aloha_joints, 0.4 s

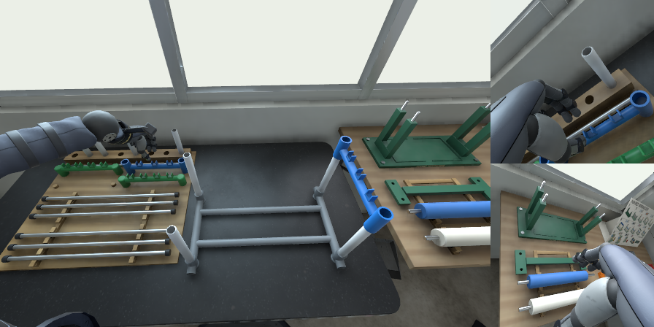R joints 97 97 -66 130 -103 95 -123, 380 -440 343, 0 0 -100, 88 -48 0, 96, tips 15 -12 123, 21 106 124, 4 106 125, -13 107 122, -28 104 102. L joints 80 68 -94 99 55 -51 51, 581 379 109, 0 0 -100, -99 -11 0, 26, tips 15 -26 124, 24 -67 125, 6 -67 125, -10 -40 66, -21 -39 59. Torso joints 641. Base. Head 6 49. Camera 128 8 609, 66 6 -75, 10 -100 0
[1.391, 1.190, -1.639, 1.730, 0.968, -0.883, 0.898, 0.27, 0.015, -0.026, 0.124, 0.024, -0.067, 0.125, 0.006, -0.067, 0.125, -0.010, -0.040, 0.066, -0.021, -0.039, 0.059, 1.684, 1.699, -1.145, 2.263, -1.796, 1.665, -2.155, 1.00, 0.015, -0.012, 0.123, 0.021, 0.106, 0.124, 0.004, 0.106, 0.125, -0.013, 0.107, 0.122, -0.028, 0.104, 0.102, 0.641, 0.000, 0.000, 0.000, 0.098, 0.851]

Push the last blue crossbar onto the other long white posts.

[1.341, 1.175, -1.647, 1.711, 0.898, -0.849, 0.961, 0.27, 0.015, -0.026, 0.124, 0.024, -0.067, 0.125, 0.006, -0.067, 0.125, -0.010, -0.041, 0.065, -0.021, -0.039, 0.059, 1.686, 1.698, -1.144, 2.262, -1.795, 1.667, -2.155, 1.00, 0.015, -0.012, 0.123, 0.021, 0.106, 0.124, 0.004, 0.106, 0.125, -0.013, 0.107, 0.122, -0.028, 0.104, 0.102, 0.641, 0.000, 0.000, 0.000, 0.100, 0.850]
